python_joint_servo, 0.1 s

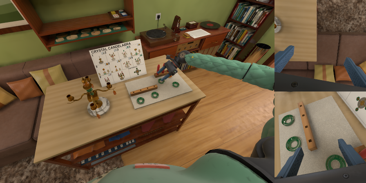R joints 61 62 -77 99 -62 58 -72, 741 -332 107, -3 73 -69, 100 3 -1, 76. L joints 21 109 -9 109 114 -95 16, 538 597 557, 0 0 -100, 0 100 0, 110. Torso joints 748. Base. Head -9 50. Camera 135 -69 706, 63 -8 -77, -16 -99 -4
right.servo_j([1.073, 1.084, -1.351, 1.719, -1.089, 1.021, -1.249])
right.gripper.move(0.076)
left.servo_j([0.363, 1.908, -0.149, 1.908, 1.981, -1.662, 0.276])
left.gripper.move(0.110)
torso.move(0.748)
base.move(0.000, 0.000, 0.000)
head.move(-0.163, 0.875)

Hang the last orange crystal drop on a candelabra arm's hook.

right.servo_j([1.078, 1.114, -1.364, 1.652, -1.064, 1.036, -1.314])
left.servo_j([0.376, 1.909, -0.162, 1.907, 1.980, -1.662, 0.273])
base.move(0.000, 0.000, -0.001)
